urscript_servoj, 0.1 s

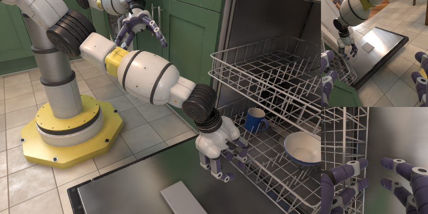R joints 30 -13 32 54 -10 -54 113, 873 -330 56, 42 11 -90, -64 -66 -38, 31, tips 29 -28 234, 29 28 235, -29 28 235, -29 -28 234. L joints -13 28 -22 123 68 -53 9, 435 56 350, 25 -86 -45, -92 -6 -39, 202, tips 29 117 235, 29 -117 234, -29 -117 234, -29 117 234. Torso joints 495. Camera 713 -929 736, -14 80 -58, 98 17 -1
servoj([0.5255, -0.2346, 0.5547, 0.9380, -0.1815, -0.9504, 1.9795]) # right
rq_move(216) # right
set_thumb([0.029, -0.028, 0.234]) # right
set_index([0.029, 0.028, 0.235]) # right
set_middle([-0.029, 0.028, 0.235]) # right
set_ring([-0.029, -0.028, 0.234]) # right
servoj([-0.2333, 0.4934, -0.3784, 2.1424, 1.1805, -0.9283, 0.1511]) # left
rq_move(0) # left
set_thumb([0.029, 0.117, 0.235]) # left
set_index([0.029, -0.117, 0.234]) # left
set_middle([-0.029, -0.117, 0.234]) # left
set_ring([-0.029, 0.117, 0.234]) # left
set_torso([0.495])

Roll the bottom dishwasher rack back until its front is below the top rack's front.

servoj([0.5105, -0.2367, 0.5573, 0.9682, -0.1720, -0.9650, 1.9661]) # right
rq_move(179) # right
set_thumb([0.029, -0.047, 0.234]) # right
set_index([0.029, 0.047, 0.235]) # right
set_middle([-0.029, 0.047, 0.235]) # right
set_ring([-0.029, -0.053, 0.234]) # right
